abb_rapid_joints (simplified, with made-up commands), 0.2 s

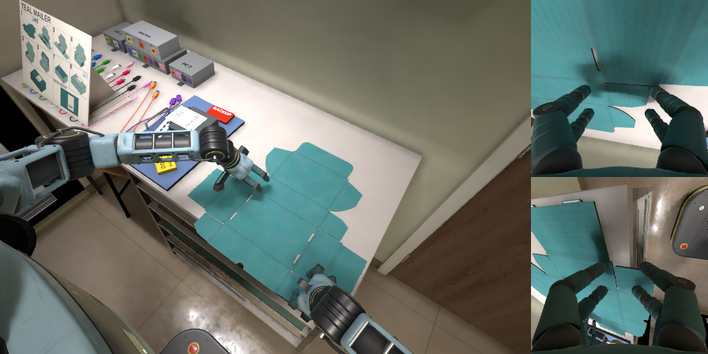R joints 84 56 -120 124 -135 43 87, 412 -136 897, 33 29 -90, -94 4 -33, 44, tips 19 -25 131, 19 35 133, -19 26 131, -19 -26 131. L joints 45 42 -61 91 -133 62 136, 574 181 901, 43 -16 -89, 2 99 -16, 75, tips 19 46 131, 19 -46 131, -19 -45 131, -19 46 131. Torso joints 788. Base. Camera 177 -160 1591, 49 36 -80, 62 -78 3
T_ROB_R: MoveAbsJ [83.7,56.1,-120.4,123.6,-135.2,42.8,86.7], v10, fine, tool0;
T_ROB_R: g_MoveTo 43.8;
T_ROB_R: Set_thumb [18.6,-25.2,130.8];
T_ROB_R: Set_index [18.6,34.8,132.6];
T_ROB_R: Set_middle [-18.6,25.6,130.8];
T_ROB_R: Set_ring [-18.6,-25.6,130.8];
T_ROB_L: MoveAbsJ [45.2,41.8,-61.2,91.4,-133.3,61.6,136.1], v10, fine, tool0;
T_ROB_L: g_MoveTo 75.0;
T_ROB_L: Set_thumb [19.0,45.7,131.3];
T_ROB_L: Set_index [18.6,-45.5,130.8];
T_ROB_L: Set_middle [-18.6,-45.3,131.0];
T_ROB_L: Set_ring [-18.6,45.5,131.2];
Set_torso [788.4];
Set_base [0.0,0.0,0.0];

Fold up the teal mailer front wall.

T_ROB_R: MoveAbsJ [87.2,58.5,-121.7,127.4,-133.8,44.0,86.6], v80, fine, tool0;
T_ROB_R: g_MoveTo 45.1;
T_ROB_R: Set_thumb [18.6,-25.4,130.8];
T_ROB_R: Set_index [18.6,33.6,132.1];
T_ROB_R: Set_middle [-18.6,25.2,131.6];
T_ROB_R: Set_ring [-18.6,-25.2,131.6];
T_ROB_L: MoveAbsJ [46.5,42.5,-60.3,92.7,-131.3,64.1,135.9], v50, fine, tool0;
T_ROB_L: g_MoveTo 72.6;
T_ROB_L: Set_thumb [19.4,43.7,131.5];
T_ROB_L: Set_index [18.6,-45.9,130.8];
T_ROB_L: Set_middle [-18.6,-45.7,131.0];
T_ROB_L: Set_ring [-18.6,45.9,131.1];
Set_torso [785.5];
Set_base [0.1,-0.1,0.0];
